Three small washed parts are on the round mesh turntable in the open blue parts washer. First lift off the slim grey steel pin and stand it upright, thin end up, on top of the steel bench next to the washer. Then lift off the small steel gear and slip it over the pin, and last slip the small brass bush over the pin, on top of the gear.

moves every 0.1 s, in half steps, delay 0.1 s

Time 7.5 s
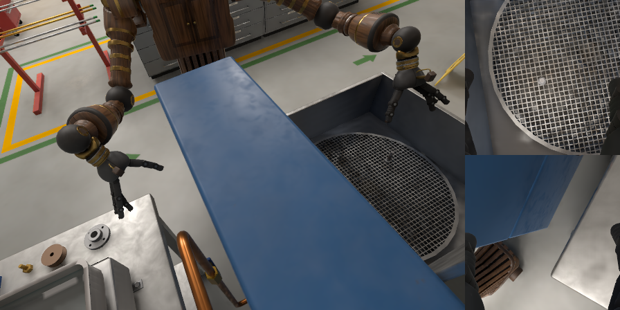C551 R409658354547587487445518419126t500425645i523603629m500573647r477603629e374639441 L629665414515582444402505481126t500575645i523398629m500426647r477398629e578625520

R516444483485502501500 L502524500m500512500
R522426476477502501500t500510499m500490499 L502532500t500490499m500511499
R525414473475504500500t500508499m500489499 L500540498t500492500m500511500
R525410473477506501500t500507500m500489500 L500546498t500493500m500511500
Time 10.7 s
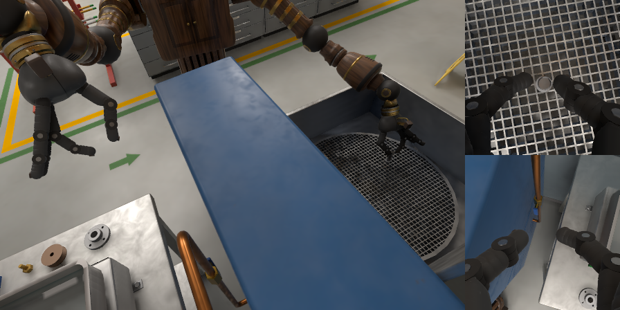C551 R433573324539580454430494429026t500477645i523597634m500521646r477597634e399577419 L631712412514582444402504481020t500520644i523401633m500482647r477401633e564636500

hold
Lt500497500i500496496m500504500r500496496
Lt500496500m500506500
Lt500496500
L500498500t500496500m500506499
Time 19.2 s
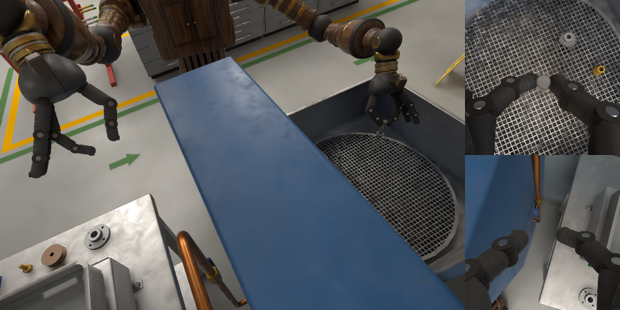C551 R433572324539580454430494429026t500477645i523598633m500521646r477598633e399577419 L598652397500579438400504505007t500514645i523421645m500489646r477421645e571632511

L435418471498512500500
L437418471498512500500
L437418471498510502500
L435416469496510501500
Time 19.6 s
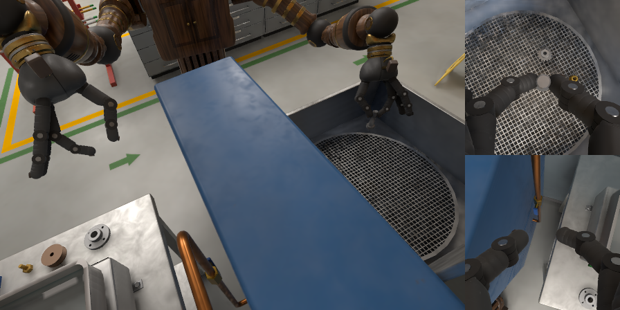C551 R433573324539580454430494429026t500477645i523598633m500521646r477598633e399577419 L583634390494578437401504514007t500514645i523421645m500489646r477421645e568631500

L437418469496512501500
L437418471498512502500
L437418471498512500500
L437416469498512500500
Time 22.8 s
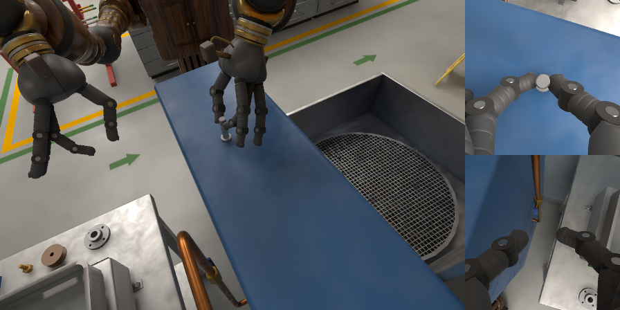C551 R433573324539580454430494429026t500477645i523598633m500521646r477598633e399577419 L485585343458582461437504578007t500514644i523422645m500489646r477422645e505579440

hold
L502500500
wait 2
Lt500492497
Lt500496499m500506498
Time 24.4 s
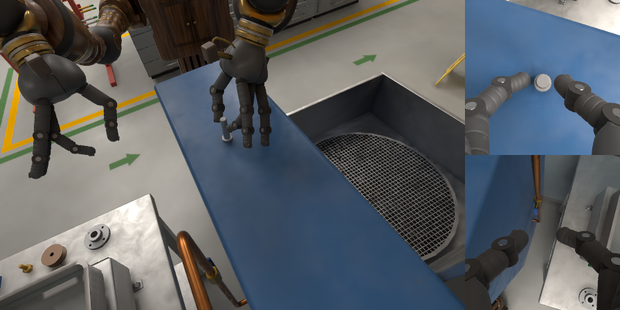C551 R433573324539580454430494429026t500477645i523598633m500521646r477598633e399577419 L486585342458582461437504578022t500520645i523408637m500481647r477408637e506579440

L508470510500494500500t500501500i500493495r500493495
L525456516500488500500t500509500m500491500
L548448525498482502500t500518500m500483500
L573460529498478502500t500521500i500499499m500480500r500499499
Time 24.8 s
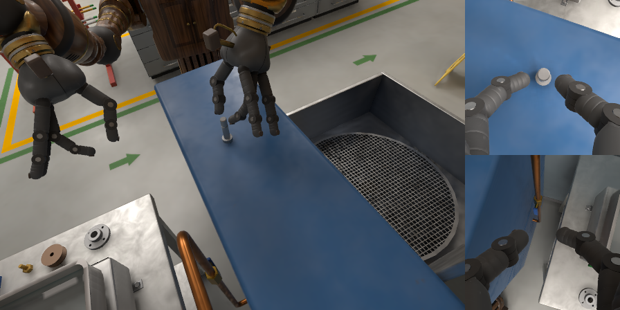C551 R433573324539580454430494429026t500477645i523598633m500521646r477598633e399577419 L490578345460582458432504573030t500524645i523398630m500477647r477398630e508579441

L594484528498478502500
R511498505 L603500526498478502500t500509500
R525498508502498500500 L605504524500478502500
R544498514502494500500 L605506524500478502500
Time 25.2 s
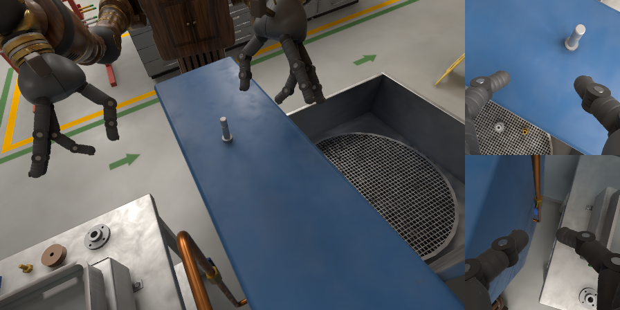C551 R434572324539580454430494429026t500477645i523598633m500521646r477598633e399577419 L508574350467580450421505562063t500541645i523397629m500460647r477397629e516585442

R563496523500490502500 L603512526498476502500
R577496530502486502500 L597528524498476502500
R587496534502486502500 L594544521500478502500
R589496533502486500500 L585560515502480502500
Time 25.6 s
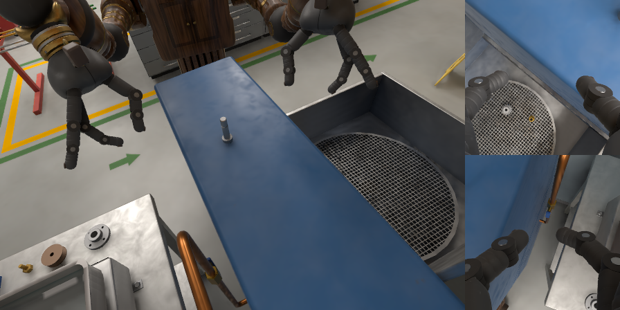C551 R447572329542581459435495424026t500477645i523598633m500521646r477598633e406576420 L531578355475579444411505546065t500542645i523397629m500459647r477397629e528593446

R589496531502486500500 L572576508502482500500
R587496530502486502500 L559588503502484500500
R587496532502486502500 L549592503502486500500
R581500531502486500500 L543594502502486500500
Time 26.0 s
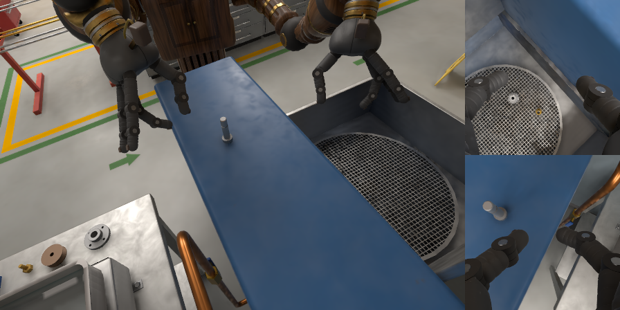C551 R467572336545582464444495418026t500477645i523598633m500521646r477598633e416571424 L548595357482579442406503533066t500543645i523397629m500459647r477397629e537605452

R572510527502488500500 L543596502502486500500
R549520517500492500500 L545598502502486500500
R523526509 L543598502502486500500
R506522501 L541596499502486502500
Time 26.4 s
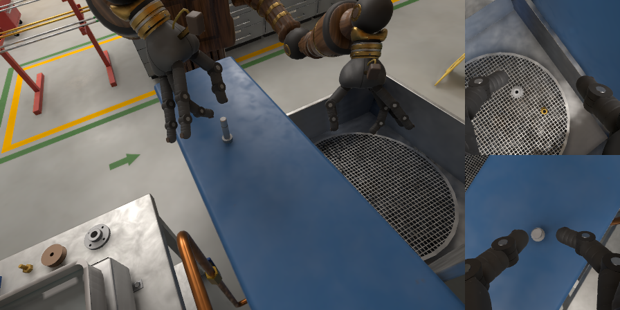C551 R483574342547583469451495413026t500477645i523598633m500521646r477598633e423567427 L558616358488580442403502523066t500543645i523397629m500459647r477397629e541617459

L541596499502486500500
R498500502 L543596502502486500500
L544596504502486500500
L545596502502486500500
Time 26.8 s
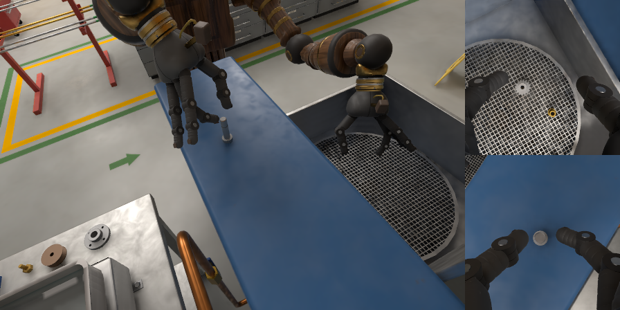C551 R483577342547583469451495413026t500477645i523598633m500521646r477598633e423571427 L567639357493581442401500513066t500543645i523397629m500459647r477397629e543624465

L543596502502486500500
L537598500500486500500
L529602500500488500500
L518600500500492500500
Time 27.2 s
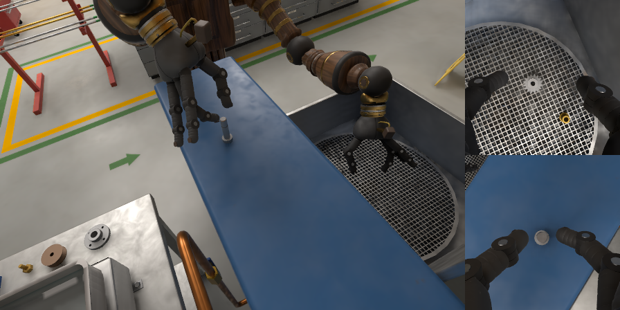C551 R484577342547583469451495413026t500477645i523598633m500521646r477598633e423571427 L577661358498582443400499502066t500543645i523397629m500459647r477397629e544628468

L510596500
L504578501
L502554502500500500500
L500530502
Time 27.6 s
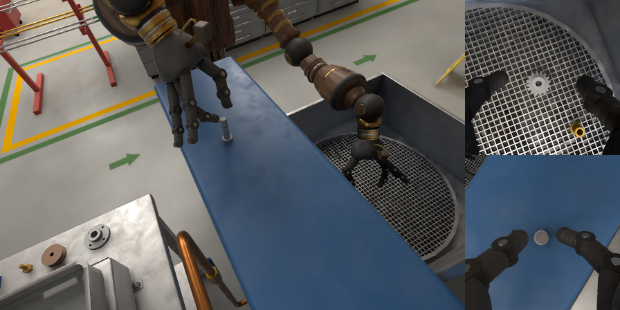C551 R484577342547583469451495413026t500477645i523598633m500521646r477598633e423571427 L580682357500582443400499499066t500543645i523397629m500459647r477397629e542629468

hold
hold
hold
hold
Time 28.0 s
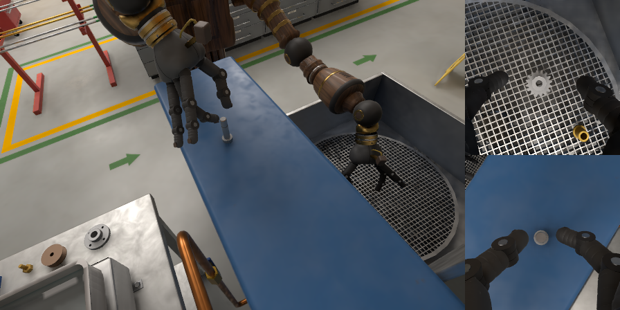C551 R483577342547583469451495413026t500477645i523598633m500521646r477598633e423571427 L580686357500582443400499499066t500543645i523397629m500459647r477397629e542628467

hold
R500512500
R502524500t500505499i500504497m500492498r500504497
R502526502502500502500t500502500i500505496m500498500r500505496
R500522502t500507498i500503497m500489497r500503497
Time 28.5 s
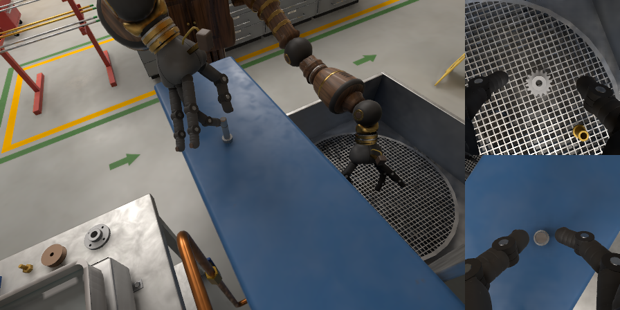C551 R484581342546583469451495413020t500479644i523600631m500517645r477600631e424575427 L580686357500582443400499499066t500543645i523397629m500459647r477397629e542628467

R500520502t500499500i500502498m500502501r500502498
R500516502t500499500i500502498r500502498
R500510502t500498501
hold
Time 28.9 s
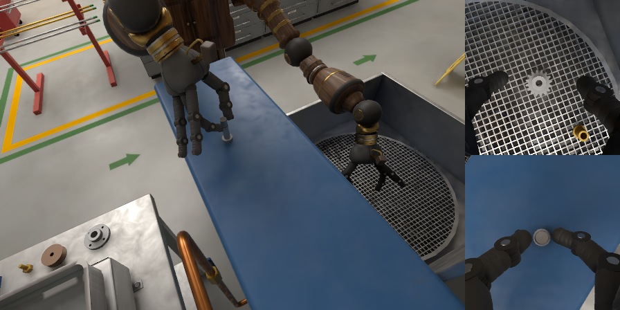C551 R484585342546583470451495413020t500480644i523600632m500517646r477600632e424578427 L580686358500582443400499499066t500543645i523397629m500459647r477397629e542628467

Ri500504497r500504497
hold
Ri500502498r500502498
hold
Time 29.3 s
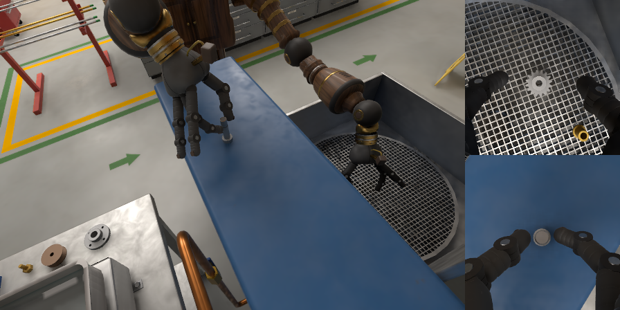C551 R484585342546583470451495413022t500479645i523603629m500519646r477603629e424579427 L580686358500582443400499499066t500543645i523397629m500459647r477397629e542628467

hold
R500496502
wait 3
Rt500504500m500496500
R498500500
Rt500504500m500496500
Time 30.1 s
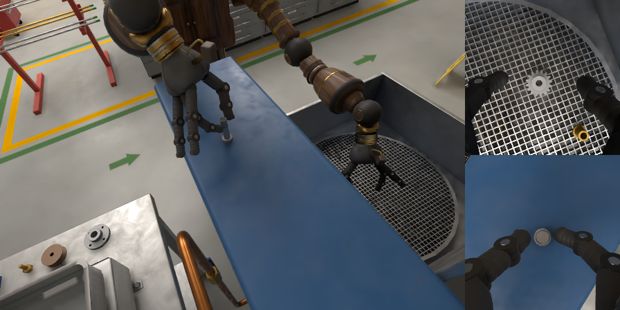C551 R484585342546583470451495413021t500480645i523603629m500518646r477603629e424578427 L580686358500582443400499499066t500543645i523397629m500459647r477397629e542628467

Rt500504500m500496500
Rt500504500m500496500
Rt500504500m500496500
Rt500501500m500499500
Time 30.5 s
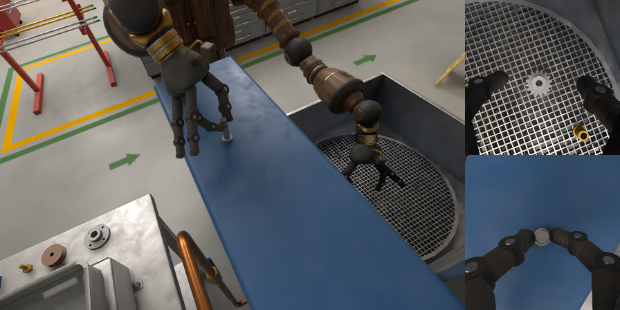C551 R484585342546583470451495413012t500484645i523603629m500514647r477603629e424578427 L580686357500582443400499499066t500543645i523397629m500459647r477397629e542628467

Rt500503498i500498502m500494497r500498502
Rt500506497i500494505m500488495r500494505
Rt500508496m500486494
R500492502t500508497i500494505m500488495r500494505
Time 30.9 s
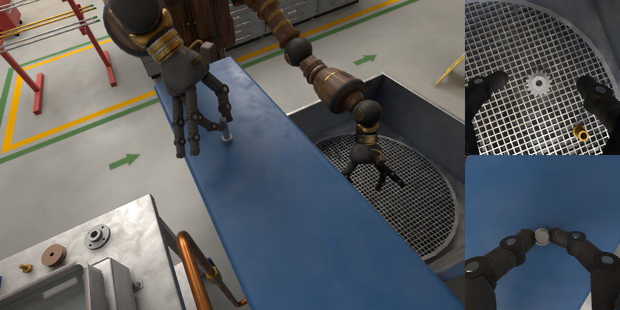C551 R484585342546583470451495413010t500485644i523601631m500512646r477601631e424578427 L580686358500582443400499499066t500543645i523397629m500459647r477397629e542628467

R500478502t500508497i500494505m500488495r500494505
R500470502i500494505r500494505
R500470502i500493505r500493505
R500478502
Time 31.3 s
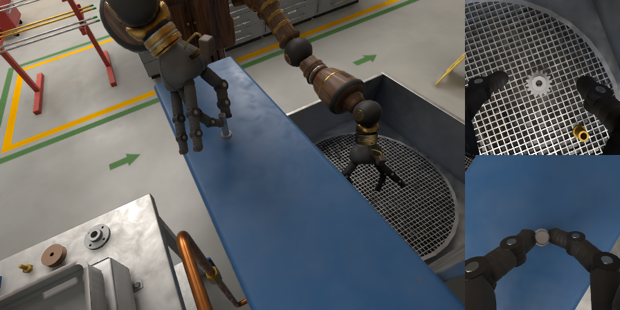C551 R484581342546583470451495413009t500485644i523594636m500512646r477594636e424575427 L580686357500582443400499499066t500543645i523397629m500459647r477397629e542628467

R500488502
Ri500497502r500497502
hold
hold
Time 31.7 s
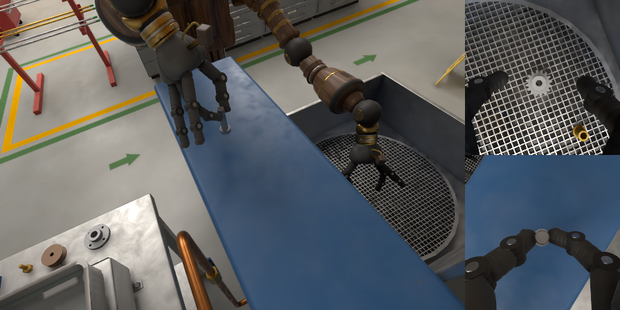C551 R484578342546583470451495413009t500485644i523588640m500512646r477588640e424571427 L580686357500582443400499499066t500543645i523397629m500459647r477397629e542628467

R482496498498502500500
R460494495498506498500
R432492491498510498500
R412488488498512498500
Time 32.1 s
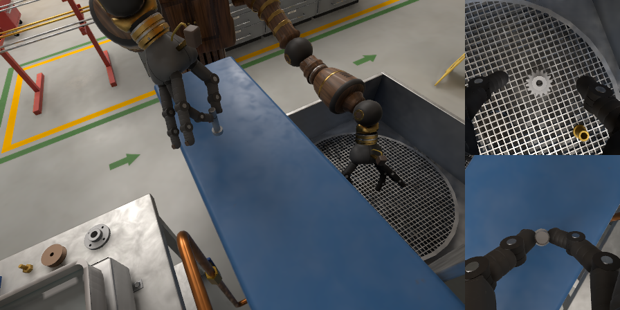C551 R478578341546583467449495414009t500485644i523587641m500512646r477587641e422575426 L580686358500582443400499499066t500543645i523397629m500459647r477397629e542628467

R399486485498516498500
R396488487498516498500
R396492488498516498500
R397500491498518498500
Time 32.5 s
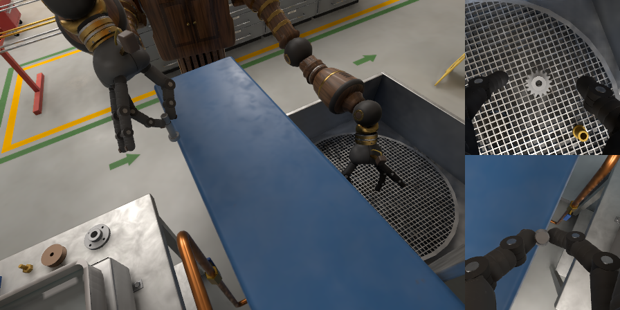C551 R455575338543581461439495421009t500486644i523587641m500512646r477587641e413584423 L580686357500582443400499499066t500543645i523397629m500459647r477397629e542628467

R399516495498520500500
R403534500500522500500
R414554507502524500500
R427570514502526500500
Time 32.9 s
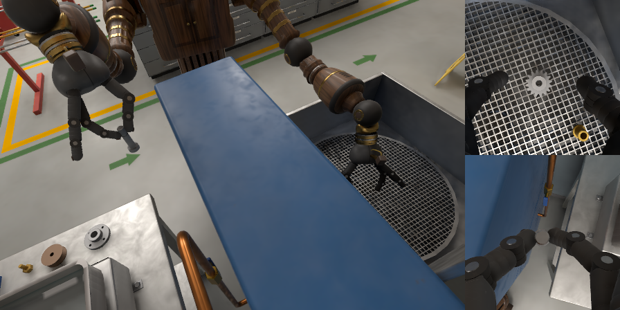C551 R433580337537580453427495432009t500486644i523587641m500512646r477587641e402595421 L580686357500582443400499499066t500543645i523397629m500459647r477397629e542628467

R442582522502526500500
R451588524502526500500
R455590525502526500500
R455592525502524500500
